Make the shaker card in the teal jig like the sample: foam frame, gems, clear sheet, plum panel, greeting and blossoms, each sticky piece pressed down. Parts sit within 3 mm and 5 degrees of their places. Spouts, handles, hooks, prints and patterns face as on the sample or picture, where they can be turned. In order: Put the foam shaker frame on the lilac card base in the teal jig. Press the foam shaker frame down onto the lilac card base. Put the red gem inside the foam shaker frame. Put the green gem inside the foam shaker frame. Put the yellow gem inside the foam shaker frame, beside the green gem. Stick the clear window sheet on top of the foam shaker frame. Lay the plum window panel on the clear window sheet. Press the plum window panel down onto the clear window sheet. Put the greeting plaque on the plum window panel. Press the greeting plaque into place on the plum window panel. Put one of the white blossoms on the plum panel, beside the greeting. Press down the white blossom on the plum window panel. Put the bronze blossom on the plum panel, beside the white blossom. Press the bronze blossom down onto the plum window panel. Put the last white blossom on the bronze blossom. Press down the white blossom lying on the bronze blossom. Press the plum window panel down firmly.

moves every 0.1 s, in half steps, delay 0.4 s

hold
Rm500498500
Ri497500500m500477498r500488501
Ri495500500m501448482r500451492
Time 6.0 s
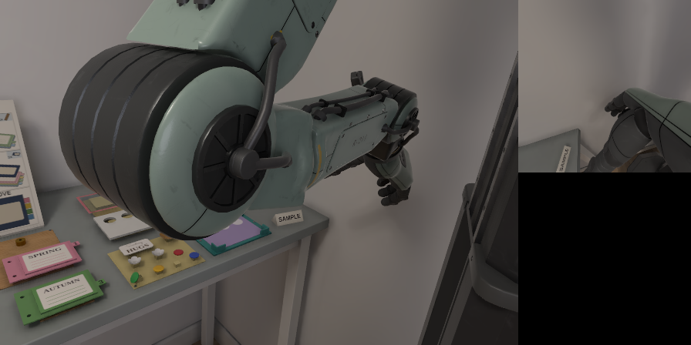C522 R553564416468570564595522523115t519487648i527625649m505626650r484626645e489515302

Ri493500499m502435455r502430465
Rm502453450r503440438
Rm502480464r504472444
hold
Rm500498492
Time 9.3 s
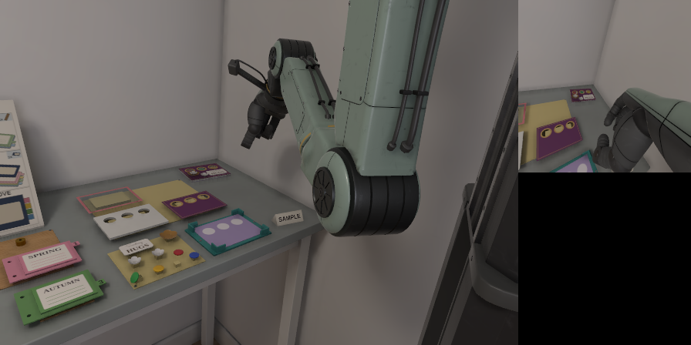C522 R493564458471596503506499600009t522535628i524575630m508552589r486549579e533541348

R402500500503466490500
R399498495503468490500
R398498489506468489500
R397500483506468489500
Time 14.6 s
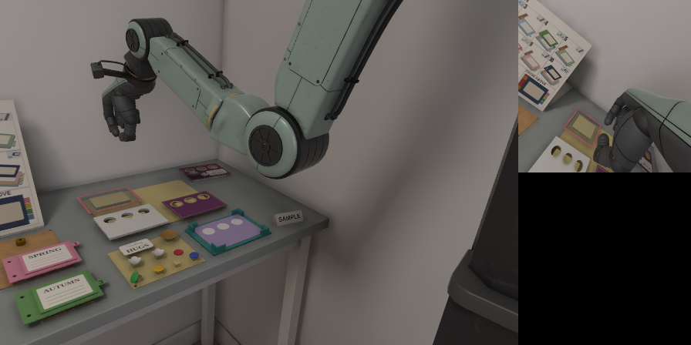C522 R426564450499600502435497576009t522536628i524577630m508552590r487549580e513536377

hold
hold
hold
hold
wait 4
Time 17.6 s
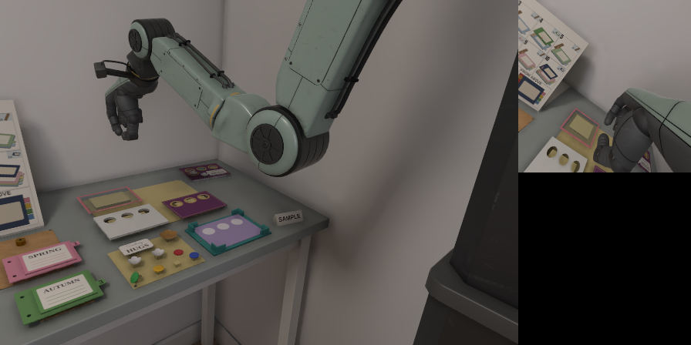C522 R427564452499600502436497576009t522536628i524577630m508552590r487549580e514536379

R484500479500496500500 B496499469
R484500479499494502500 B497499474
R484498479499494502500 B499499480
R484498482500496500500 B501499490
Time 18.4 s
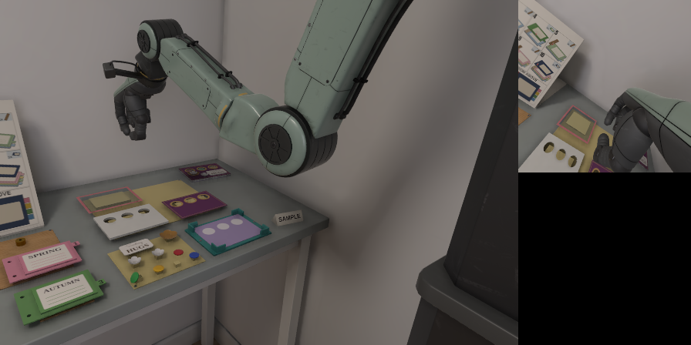C522 R431564453499600503437497578009t522536628i524577630m508552590r487549580e516536379

R489498514 B490499499
R489498522 B488499498
R488500527 B486499498
R484500529 B485499497
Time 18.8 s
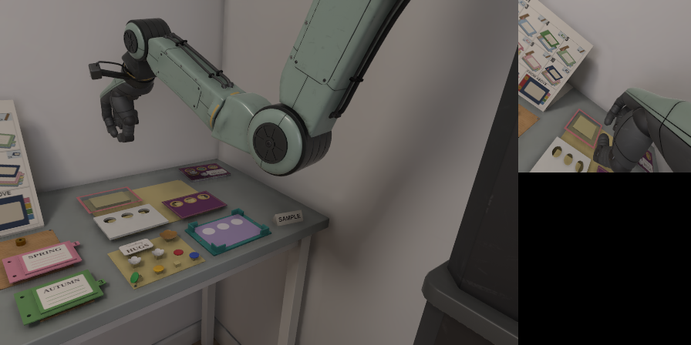C522 R425564449499600502434498575009t522536628i524577630m508552590r487549580e514535378

R484500526 B485499496
R485498524 B486499496
R489500522 B487499496
R489498520 B489499496
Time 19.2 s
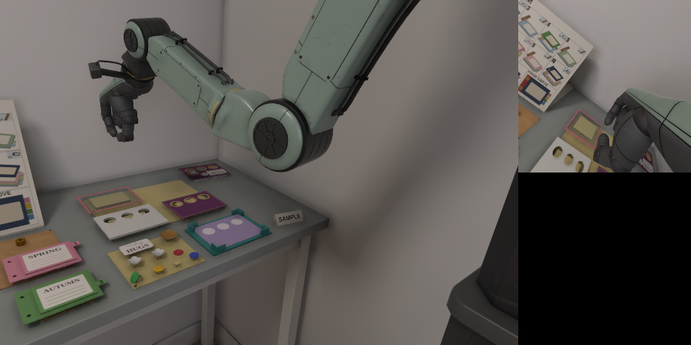C522 R425565449499600502434498575009t522536628i524577630m508552590r487549580e514533377

R490500515 B491499496
R491500511 B493499497
R493500505
R496500499 B499499499
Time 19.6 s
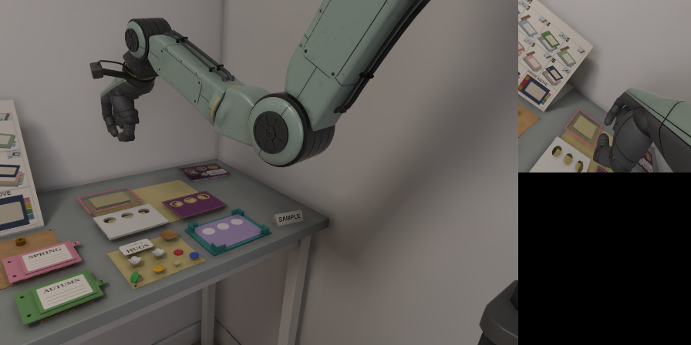C522 R426564450499600502434498575009t522536628i524577630m508552590r487549580e514531376

R495502496
R494502495
R495500493500498500500
hold
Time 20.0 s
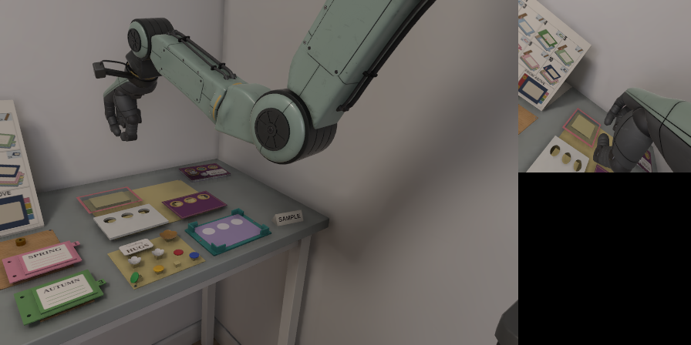C522 R427564451499600502435497576009t522536628i524577630m508552590r487549580e515530376

hold
R502500501
R502500504
hold
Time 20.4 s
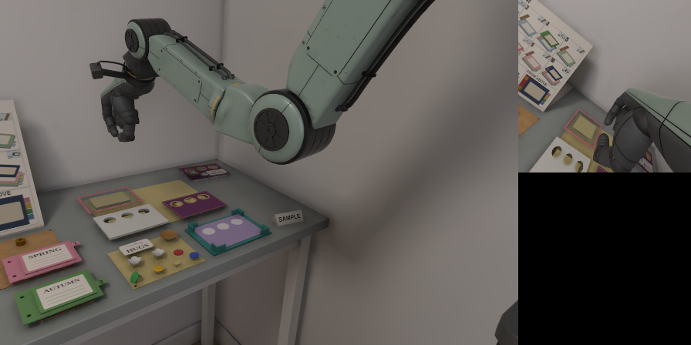C522 R426564449499600502434497575009t522536628i524577630m508552590r487549580e514530376

hold
B500500500
R500508500e500508500
R500520500e500520500
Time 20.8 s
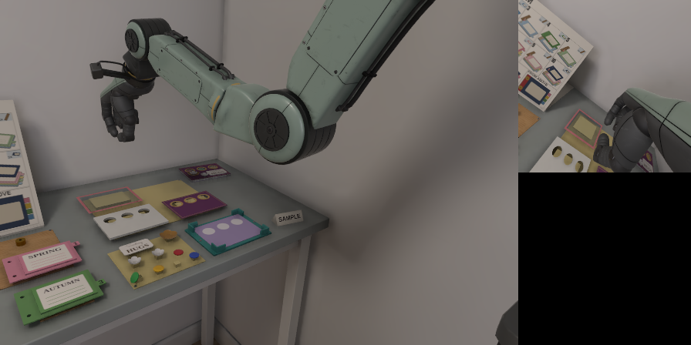C522 R426564450499600502434497575009t522536628i524577630m508552590r487549580e514530376

R500532500e500534500
R500542500e500542500
R500552500e501544498
R500552500e503542497
R500542500e501540498
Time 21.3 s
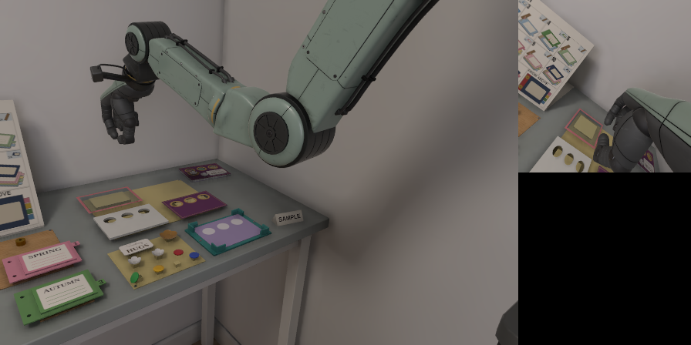C522 R426567449499600502434497575009t522536628i524577630m508552590r487549580e514534376

R500536500e500540500
R500538500e500540500
R500540500e500540500
R500540500e500540500
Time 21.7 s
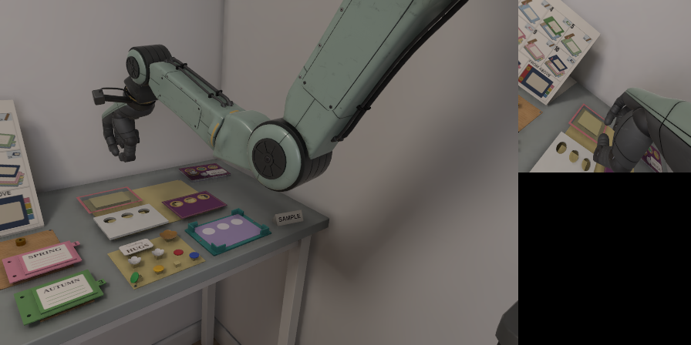C522 R426578449499600502434497575009t522536628i524577630m508552590r487549580e515543375

R500540500e500540500
R500540500e500540500
R500540500e500540500
R500538500e500540500
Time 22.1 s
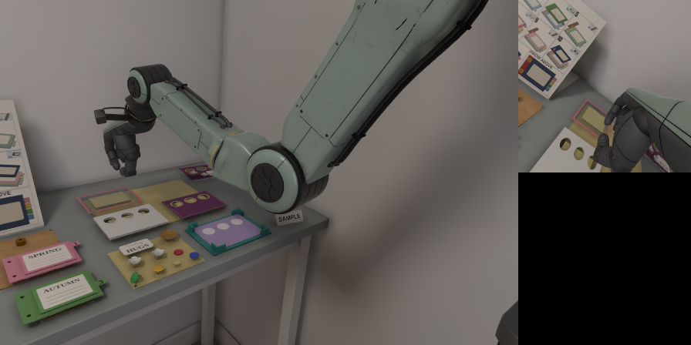C522 R426587449499600502434497575009t522536628i524577630m508552590r487549580e515552375

R500538500e500540500
R500536500e500540500
R500526500e499538502
R500512500e499524502
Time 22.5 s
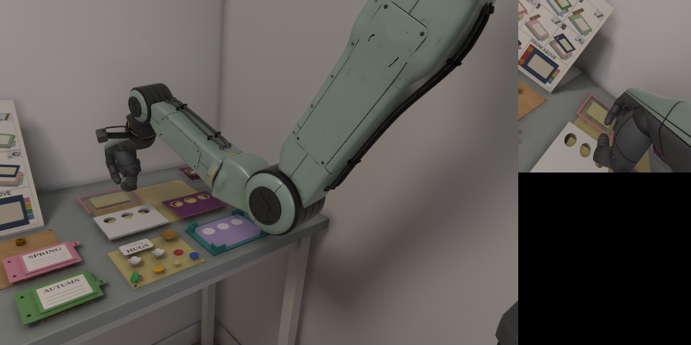C522 R426596449499600502434497575009t522536628i524577630m508552590r487549580e515561375

hold
hold
hold
hold
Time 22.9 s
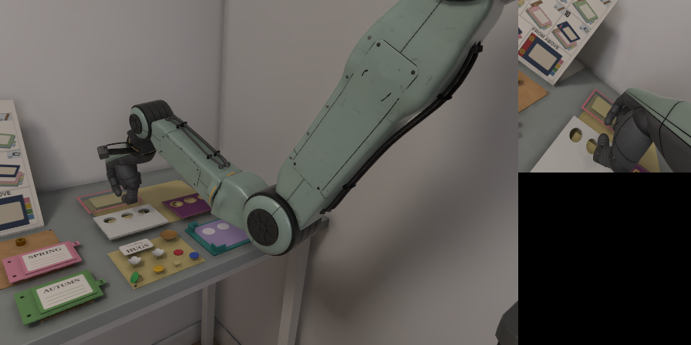C522 R426603449498600502434497575009t522536628i524577630m508552590r487549580e514569376

R502512507500502500500
R504524511500504500500
R504526508
R500522503
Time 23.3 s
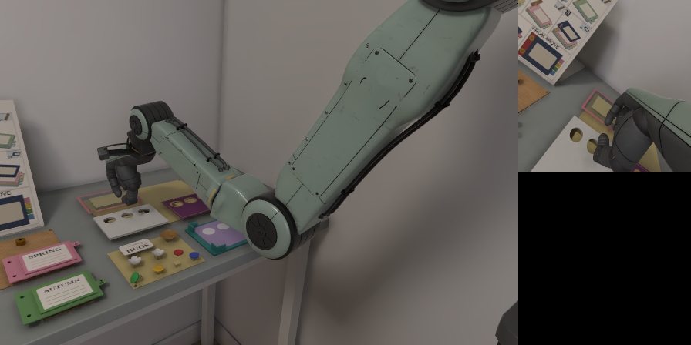C522 R426603449498600502434497575009t522536628i524577630m508552590r487549580e514569376

R500512500
R500504500
hold
hold
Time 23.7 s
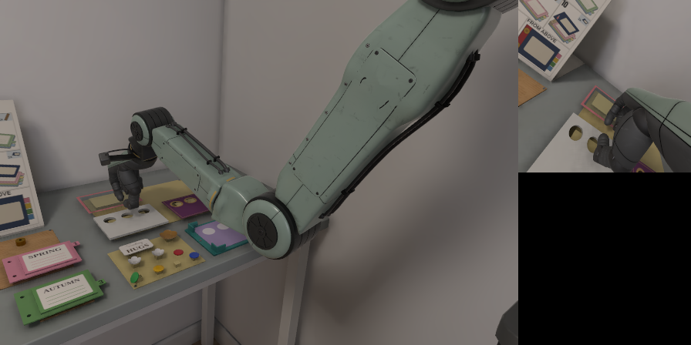C522 R426607451499600502435497576009t522536628i524577630m508552590r487549580e515569376

hold
R500504497499502502500
R498508496
R500514497
R500518500
R500516500
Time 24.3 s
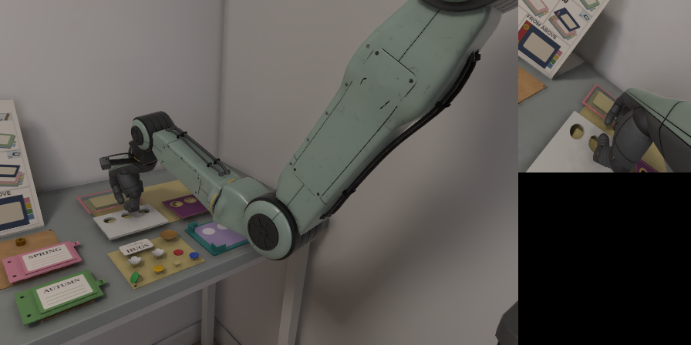C522 R426608451498600502436497576009t522536628i524577630m508552590r487549580e515569376

R500510500
R500506500
hold
hold
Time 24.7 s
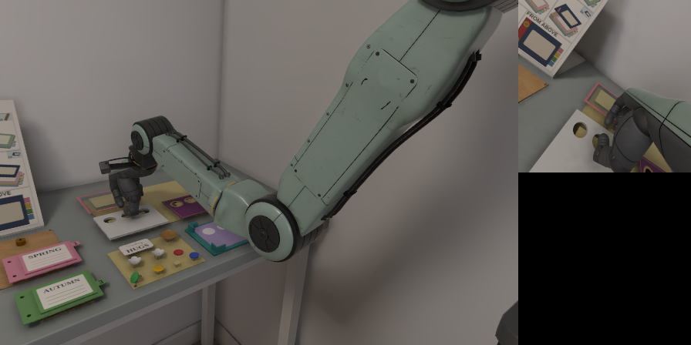C522 R426612451498600502436497577009t522536628i524577630m508552590r487549580e516569375

Rt500503500i500497500
Rt500505500i500496500
Ri500496500
Ri500496500
Ri501496500
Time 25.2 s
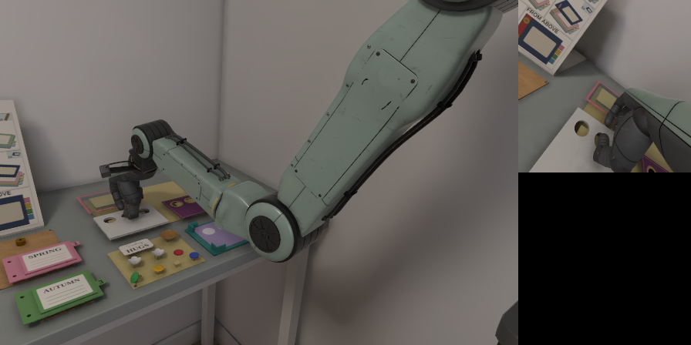C522 R426613451498600502436497577009t522537628i524577630m508552590r487549580e516569375

Ri500501500
Rt500499499i500499499
Rt500501498i500496498m500500498r500500498
Rt501502498i501495498m500500496r500500496
hold
Rt500504499i501494498m500500496r500500496
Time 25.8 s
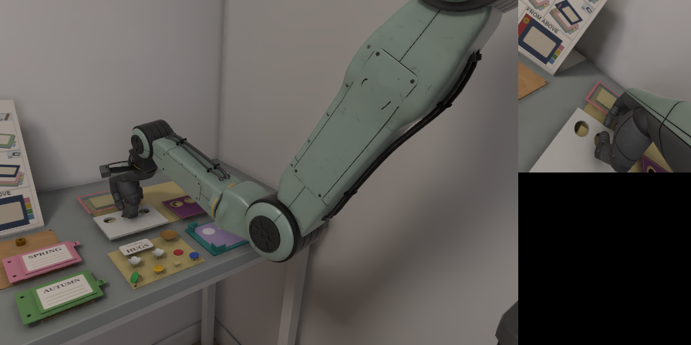C522 R426613451498600502436497577003t522541628i524573630m508552590r487549580e516569375

Rm500500496r500500497
Rt500505498i501493497m500500496r500500497
Rt500506498i501492497m500500496r500501497
Rm500500496r500501497
Rm500500496r500501497
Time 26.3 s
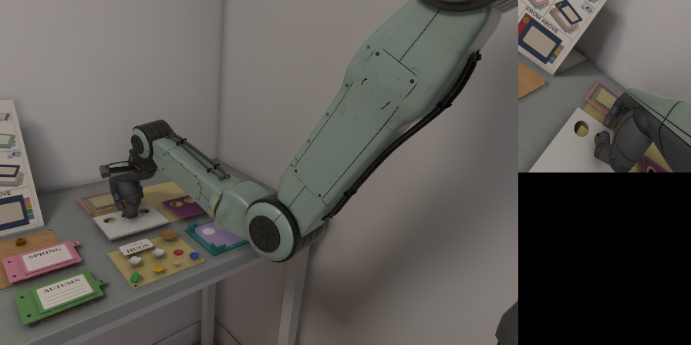C522 R426613451498600502436497577002t523541628i524572630m508552585r487549575e516569375

Rm500500497r500501497
R501492498m500501497
R501474498
R511456499i501494496m500501499r500501499
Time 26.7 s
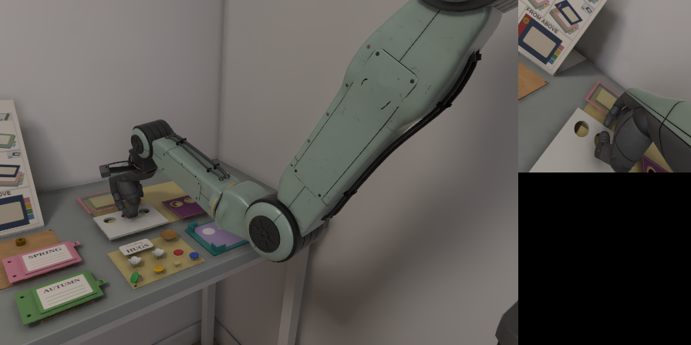C522 R426613451498600502436497577002t522541628i524572631m508553579r487550571e515569375

R531446500t501504498i501496498
R552452499t501503498m500500501
R568470499t501504498
R582488497t501505498i501495498
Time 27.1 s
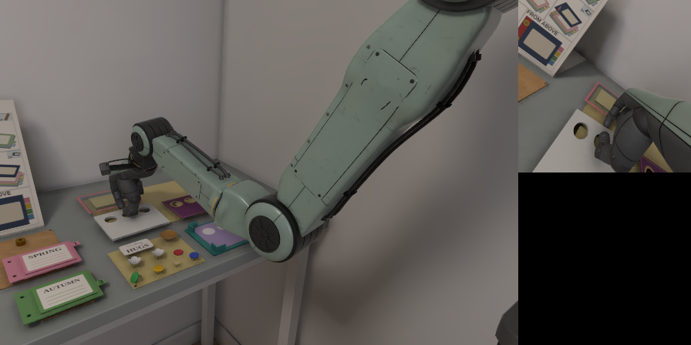C522 R426609450498600502436497577003t522541629i524571631m508554576r487550568e516569375

R593496496t501506497m500500499
R602500495t501507497i501494497
R608502498
R608502498
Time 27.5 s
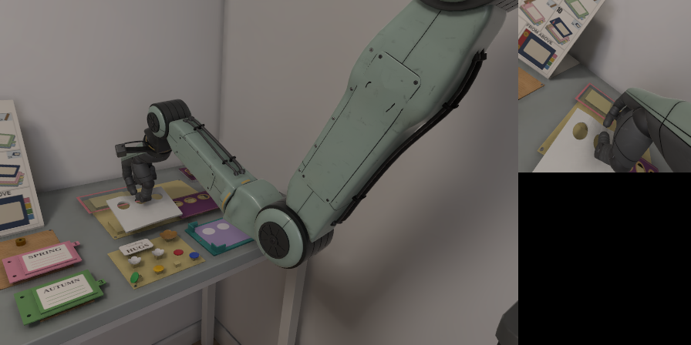C522 R439600450497600502436497577003t522540629i524571631m508554577r487551568e524573372

R606502496t501508496i501493496
R596502496i501493497
R578502496
R558506498
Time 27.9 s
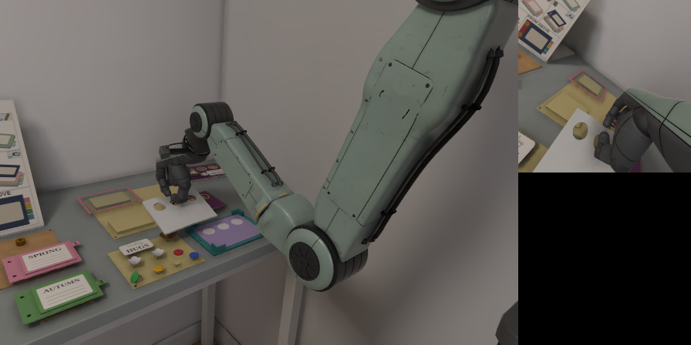C522 R461600450497600502436496577003t522540629i524571631m508554576r487551568e536577365

R537512499t501507497i501494497
R518512500
R508506499t500504498i500497498
Rm500500501r500500501
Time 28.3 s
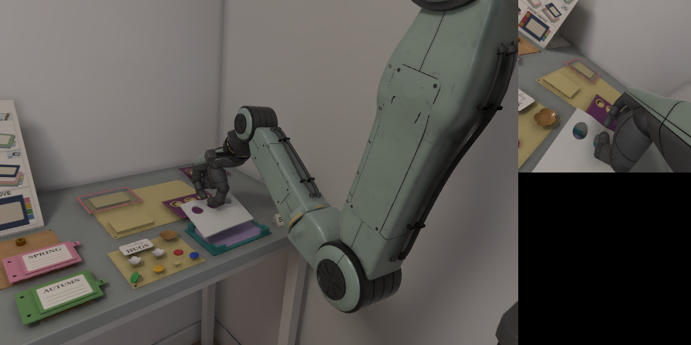C522 R481600449497600502436497577003t522540629i524571631m508554576r487551568e544579358

Rm500500502
hold
R499498504498502499500
R497494510497504500500
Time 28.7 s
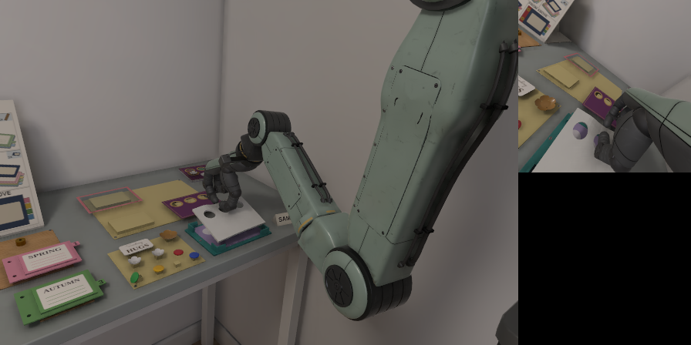C522 R485602449498600502436497577003t522540629i524571631m508554576r487551568e545579357

R497498510497504503500
R499508504i501497499m500500501r500499501
R500516500
R500520500
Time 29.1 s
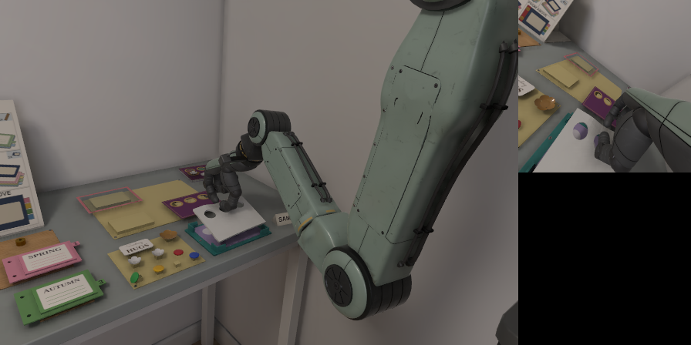C522 R484601449498600501437498578003t522540629i524571631m508554578r487551569e544579358

R500522500
R501524498
R503522497
R503520497
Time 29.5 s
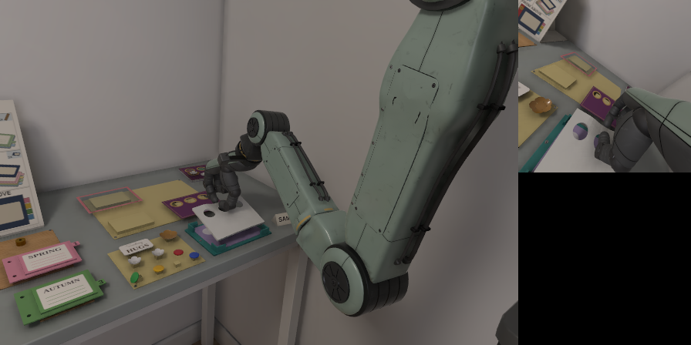C522 R484604450497600500438498578003t522541628i525571631m508554578r487550570e544579358

R501518498
R501516498
R501512498
R500510500
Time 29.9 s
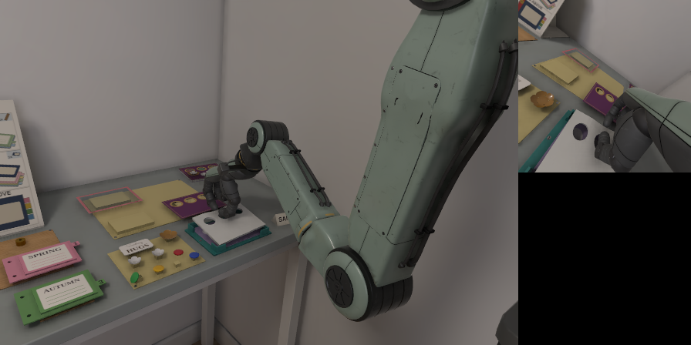C522 R484609450497600500438498578003t522541628i525571631m508554578r487550570e545579356

R500508500
hold
R500502500
hold
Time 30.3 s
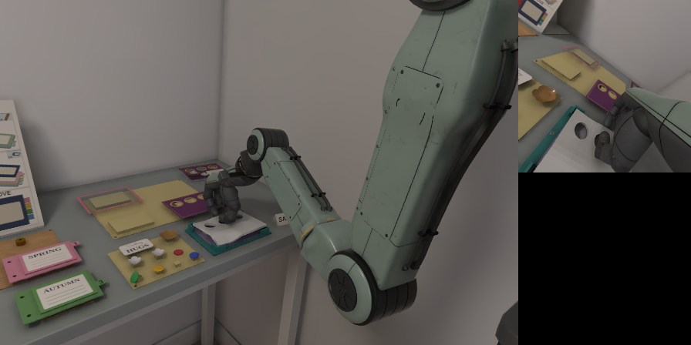C522 R485612450497600500438498578003t522541628i525572631m508554578r487550570e546579355

hold
hold
Rt501502499i500498499
Rt499500500i500499500
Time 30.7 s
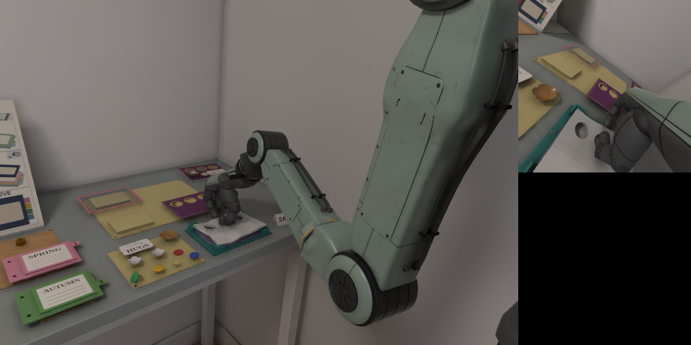C522 R485613450497600500438498578003t522541628i525572631m508554578r487550570e546579355

Rt500499500i500501500
hold
Rt500498500i500502500
Rt500497500i500504500m500499503r500499502
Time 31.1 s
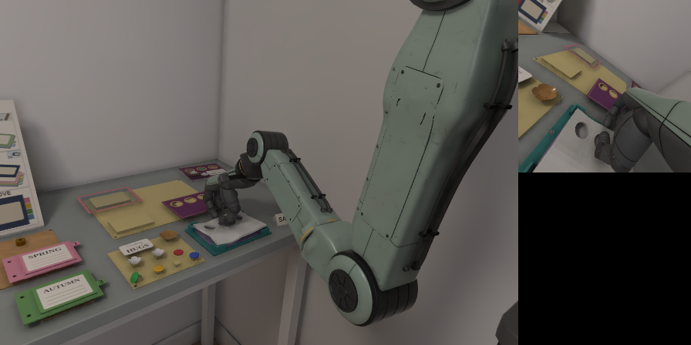C522 R485613450497600500438498578003t523541628i524572631m508554578r487550570e546579355

Rt500496500i499505499m500499506r500499506
Rm500500507r500499507
Rm500500507r500499506
Rm500500505r500499504
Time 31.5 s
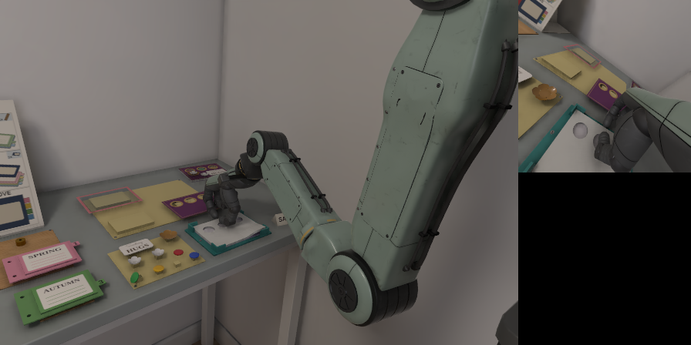C522 R485613450497600500438498578006t522539628i524574631m508553579r487550570e546579355

hold
Rr500500502
Rm500500501
hold
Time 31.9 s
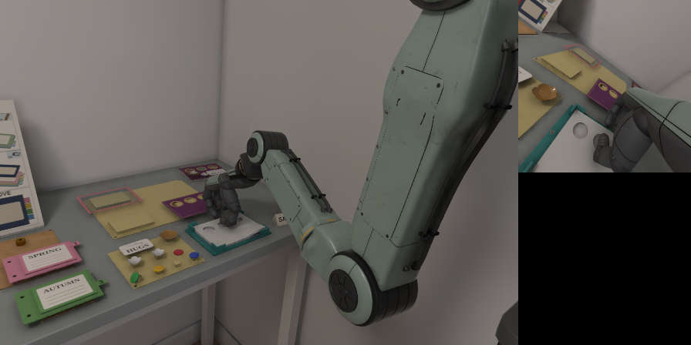C522 R485613450497600500438498578010t522536628i524578630m508553587r487549577e546579355

hold
R503490497
R508480491
R517484476501498498500
R528494463
R533500460501496498500
